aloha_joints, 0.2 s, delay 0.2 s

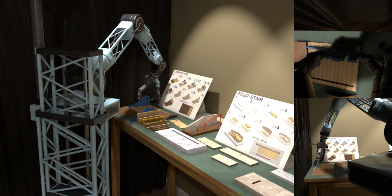R joints 8 50 1 84 22 53 18, 815 -9 913, -4 32 -95, 76 -61 -24, 76, tips 0 -56 176, 30 94 176, 0 44 177, -30 94 177. Torso joints 535. Camera -1328 -897 1505, 90 37 -25, 38 -92 1
[0.136, 0.874, 0.014, 1.461, 0.385, 0.930, 0.322, 0.50, 0.000, -0.056, 0.176, 0.030, 0.094, 0.176, 0.000, 0.044, 0.177, -0.030, 0.094, 0.177, 0.535]

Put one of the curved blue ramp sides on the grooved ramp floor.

[0.119, 0.872, 0.002, 1.468, 0.371, 0.907, 0.330, 0.40, 0.000, -0.044, 0.175, 0.030, 0.095, 0.176, 0.000, 0.032, 0.175, -0.030, 0.094, 0.176, 0.535]
